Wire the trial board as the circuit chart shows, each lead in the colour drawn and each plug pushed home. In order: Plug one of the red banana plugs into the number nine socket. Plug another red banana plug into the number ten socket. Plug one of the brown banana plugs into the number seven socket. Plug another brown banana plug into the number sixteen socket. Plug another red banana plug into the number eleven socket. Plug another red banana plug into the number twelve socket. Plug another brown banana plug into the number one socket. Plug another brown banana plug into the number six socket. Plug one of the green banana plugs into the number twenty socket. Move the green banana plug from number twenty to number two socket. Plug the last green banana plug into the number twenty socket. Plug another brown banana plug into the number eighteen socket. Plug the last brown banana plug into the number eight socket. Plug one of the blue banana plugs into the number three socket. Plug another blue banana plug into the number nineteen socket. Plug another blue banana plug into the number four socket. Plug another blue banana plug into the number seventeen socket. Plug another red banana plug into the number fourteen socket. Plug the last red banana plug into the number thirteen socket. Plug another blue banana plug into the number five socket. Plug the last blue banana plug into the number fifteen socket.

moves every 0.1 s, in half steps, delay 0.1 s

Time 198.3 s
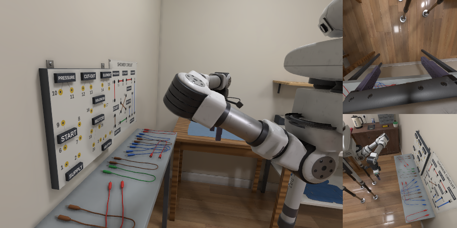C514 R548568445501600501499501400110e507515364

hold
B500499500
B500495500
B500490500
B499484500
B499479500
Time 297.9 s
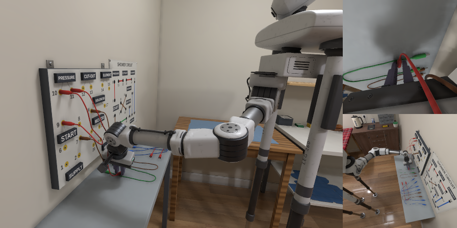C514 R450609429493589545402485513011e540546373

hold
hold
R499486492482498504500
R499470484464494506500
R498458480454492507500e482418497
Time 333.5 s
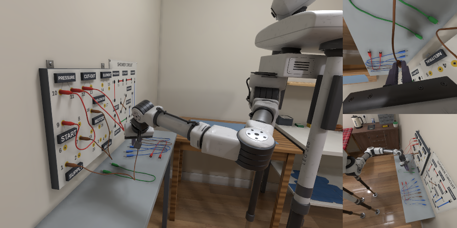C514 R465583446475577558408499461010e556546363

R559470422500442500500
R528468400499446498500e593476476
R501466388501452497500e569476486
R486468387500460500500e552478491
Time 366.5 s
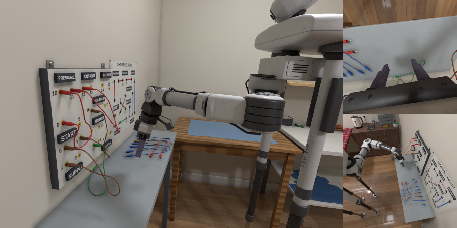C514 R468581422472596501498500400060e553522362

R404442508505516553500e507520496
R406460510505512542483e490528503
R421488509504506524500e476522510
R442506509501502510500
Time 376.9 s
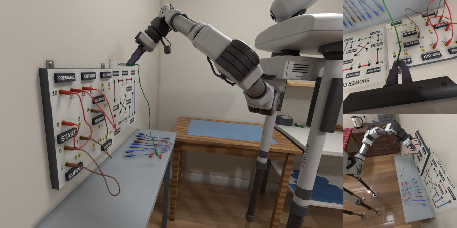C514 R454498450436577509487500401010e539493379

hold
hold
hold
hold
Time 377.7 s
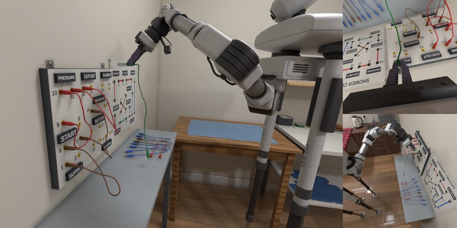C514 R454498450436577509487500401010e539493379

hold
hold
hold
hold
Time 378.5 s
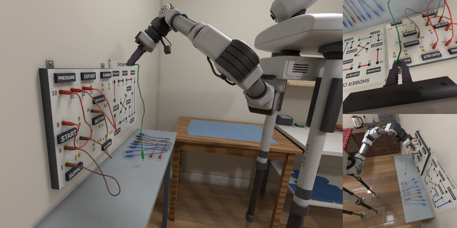C514 R454498450436577509487500401010e539493379

hold
hold
hold
hold
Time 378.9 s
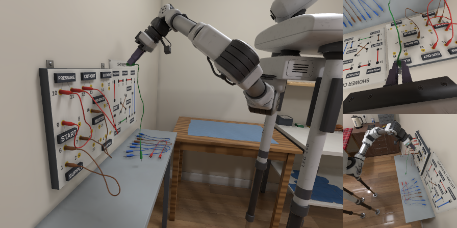C514 R454498450436577509487500401010e539493379

hold
hold
hold
hold
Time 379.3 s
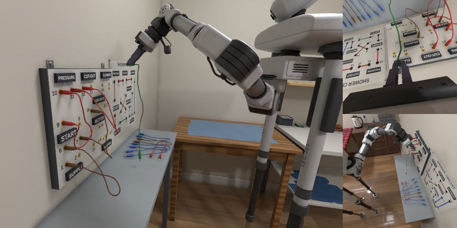C514 R454498450436577509487500401010e539493379

hold
hold
hold
hold
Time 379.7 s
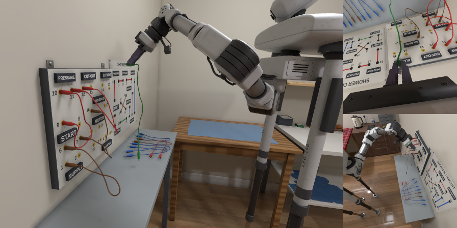C514 R454498450436577509487500401010e539493379

hold
hold
hold
hold
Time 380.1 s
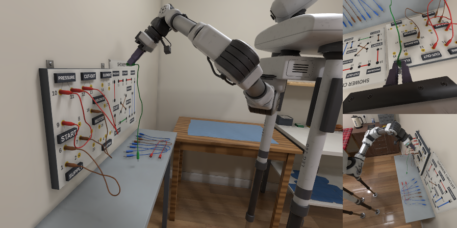C514 R454498450436577509487500401010e539493379

hold
hold
hold
hold
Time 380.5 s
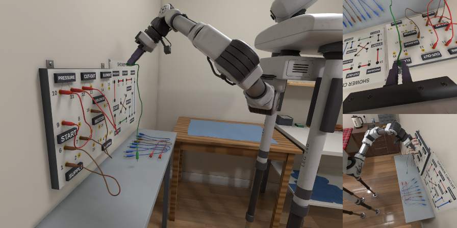C514 R454498450436577509487500401010e539493379

R485528499500502500500
R471558495
R474584483e499546479
R488598470e515552468
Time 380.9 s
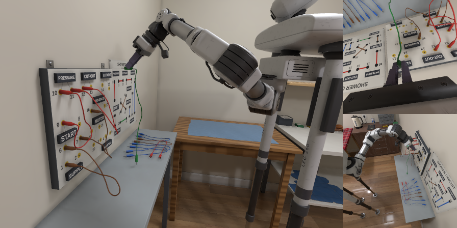C514 R451504450437577509486500401010e538497379

R508608460e528562457
R520612453e539568451
R534608451499500498500e549568450
R549602450e562566450
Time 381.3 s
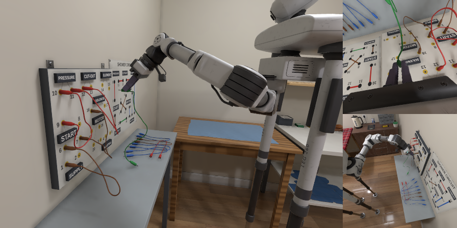C514 R452527442436577509486500401010e544510370

R562596450e573562453
R568592450e582564456
R566592445
R557590437e599560468
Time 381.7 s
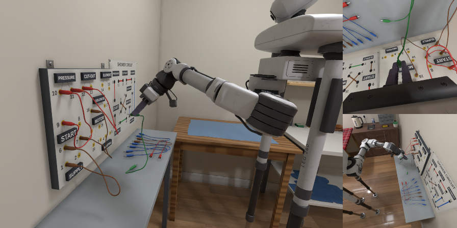C514 R465549431436577509486500401010e560524359

R529582423
R499572408
R475564399e553540495
R457556402e527526500
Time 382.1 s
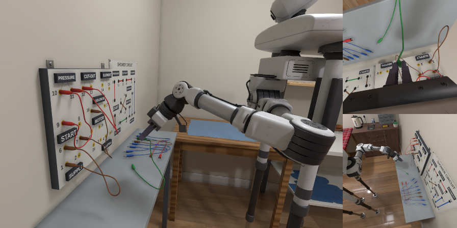C514 R472567415436577509485500401010e579538354

R428542429e480516504
R400530459e433510514
R383518490e401504524
R382508511e394496530
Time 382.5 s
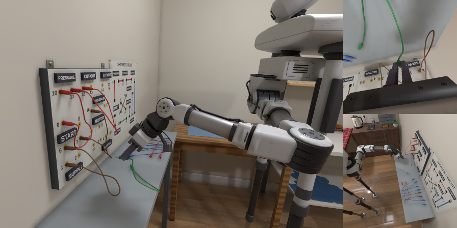C514 R457577399437577510485500401010e576542356

R403500517e414490528
R431496514
R461494509
R483496506
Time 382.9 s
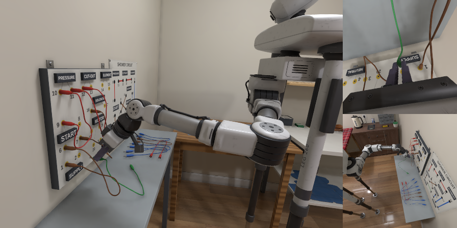C514 R437579401437578509485500401010e557541361

R495496504501500502500
R499498503
hold
hold
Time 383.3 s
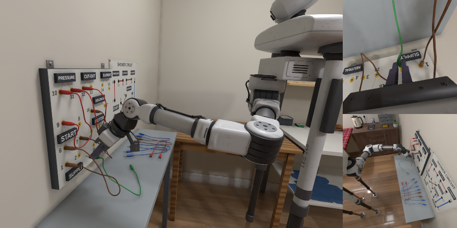C514 R434578401437577509485500401010e555541362

R489494504501498497500
R478490505500498494500
R475492506
R478498503
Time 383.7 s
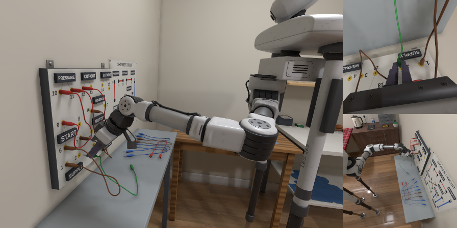C514 R431577402439579509486500401010e552540363

R482504502
R486506502
R490504501
R492498501
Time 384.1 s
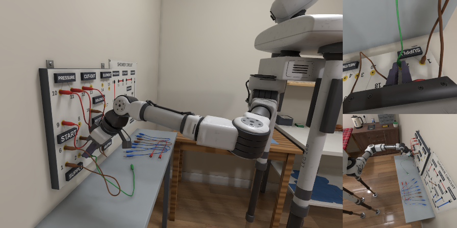C514 R428578402439579509486500401010e548540366

hold
hold
hold
R490496503
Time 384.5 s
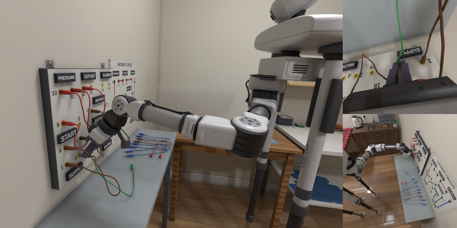C514 R427578402440579508486500401010e548539366

R484496503501500504500
R478498505501500508500e493498504
R476498504501500510500e497502503
R472498505
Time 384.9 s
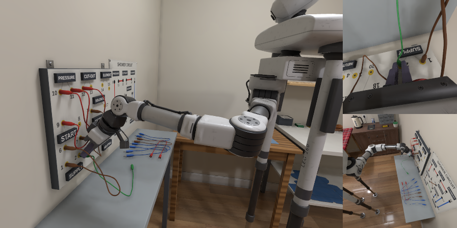C514 R426578403439578508486500401011e547539367

R472496505501500504500
hold
R484496503500500506500
R484496503501500508500
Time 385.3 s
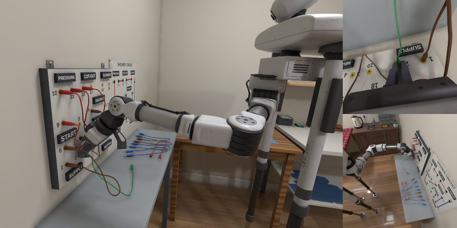C514 R424578403438578509486500401010e545539367

hold
hold
R488496502501500502500
R492496502
R496496501500500500500
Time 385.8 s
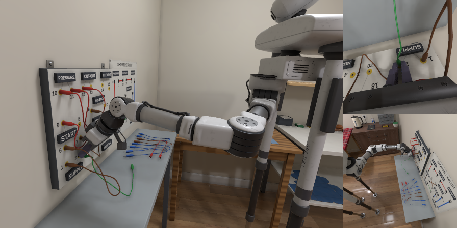C514 R424578403437577509486500401010e546540367

R503496501499500498500
hold
R503496501
hold
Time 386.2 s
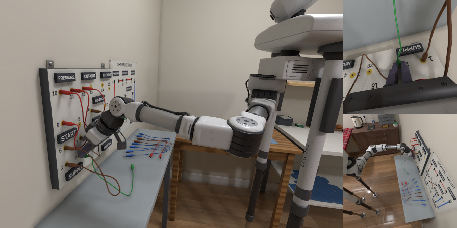C514 R424578403438578509486500401010e546540367

hold
R503496501501500497515
hold
hold
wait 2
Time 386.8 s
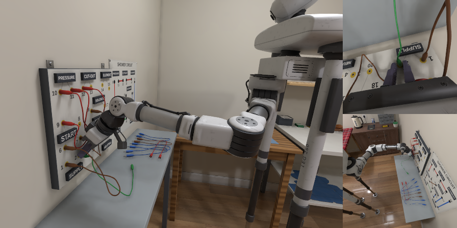C514 R424578403438578509486500401025e546539367

hold
R513486500
R535464497
R566456491e551480469
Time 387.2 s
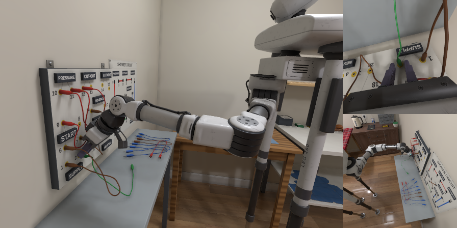C514 R425577403438578510486501401025e547539367

R596466485e581484457
R614482482e601494454
R622494481499500498500
R624498487499502498500
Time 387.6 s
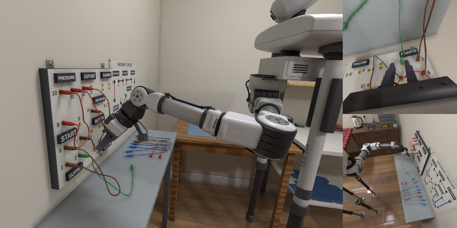C514 R444569400438578509486500401025e563536358

R623504496499510498500e613514478
R610518521501526497500e601516486
R590536555502546499500
R565550582502562499500
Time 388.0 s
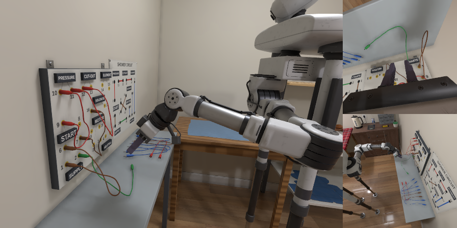C514 R469569401439578514477500403025e586539354

R544554595502570499500
R534556598500572500500e480534509
R532556599501572502500e466530511
R514556594503568501500
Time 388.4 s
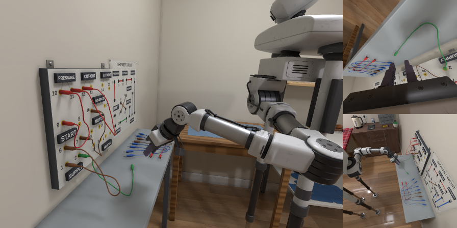C514 R480580420452577542434500425025e589548355

R481558588502560499500
R443554571500544500500
R412544546500524500500e394514535
R404530523e410504534
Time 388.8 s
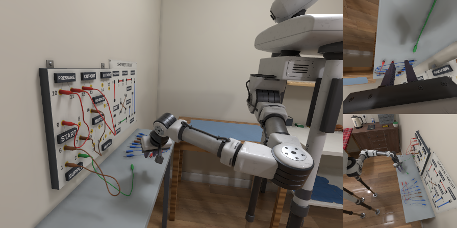C514 R477593439475577559408500461025e571556360

R422520511501500502500e434504530
R449512504e460502519
R475504500
hold
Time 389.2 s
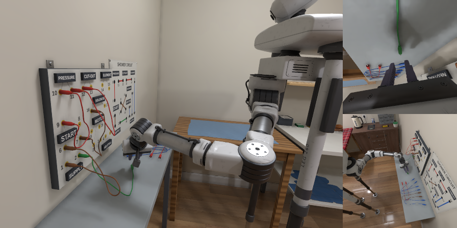C514 R461599443477576561406500465025e555557366

R497498499
hold
hold
hold
R502526499500498500500
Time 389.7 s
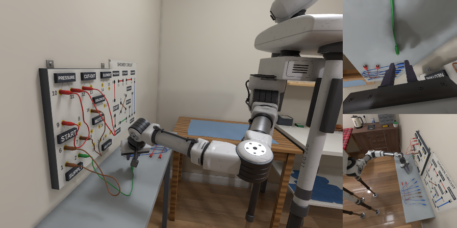C514 R460599443477576560407500464025e555556367

R502550499
R500552500500498500500
R500542500
R500524500
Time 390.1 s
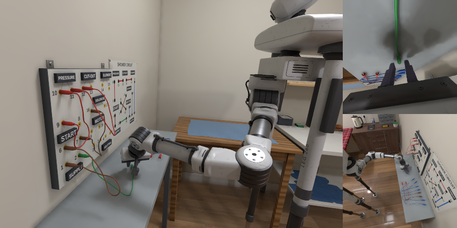C514 R460608443476576560407500463025e556561368

hold
hold
R500500500500500500474
hold
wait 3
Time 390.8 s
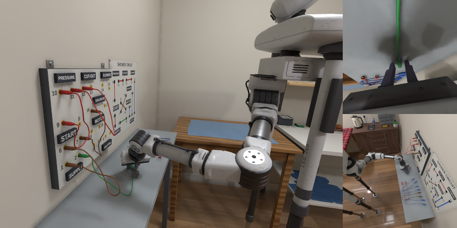C514 R460610443476576560407500463020e556563369

hold
hold
hold
R500466500e496478493
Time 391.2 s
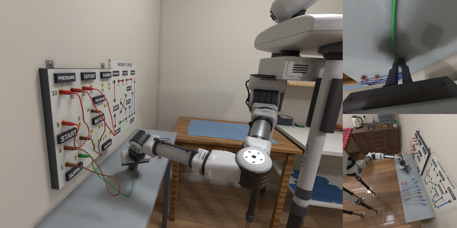C514 R460610443476576560407500463010e556563369

R500432500e492462488
R502410499e491454486
R507404502e493452485
R530408496500498500500e516456478
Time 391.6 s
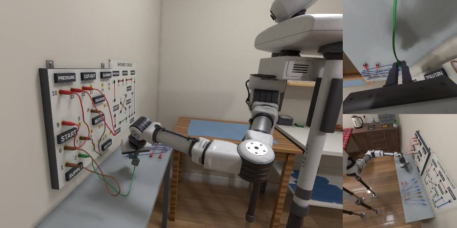C514 R460594443475576560407500462010e555556366

R549420488502492499500e541462470
R526446477502468499500e546472472
R489474466500444500500
R464494459500432500500
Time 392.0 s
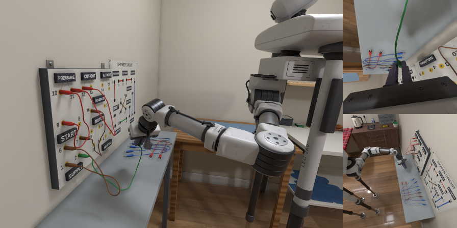C514 R466580439465576555415500447010e562547361

R457498457503428501500
R454498456501428502500
R450498457501430502500
R434498465500434500500
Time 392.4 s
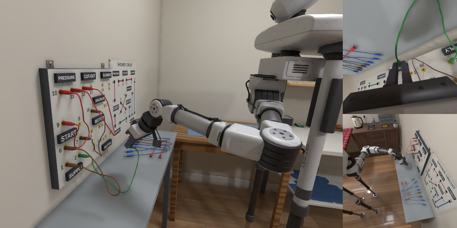C514 R456579429442576530454500411010e564544359

R417498472500444500500e432492529
R422498488501466502500e436490529
R439500501501486502500
R463500504
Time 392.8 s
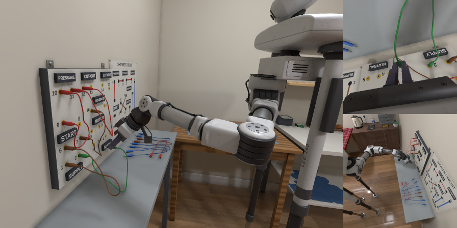C514 R440579425435576510485500401010e552542364

R484500501
hold
hold
hold
R488496502499500496500
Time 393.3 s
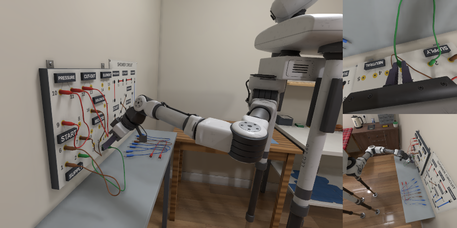C514 R437579425435575509486500401010e548543366

R478492503
R475494506499500496500
R476500504
R480504502
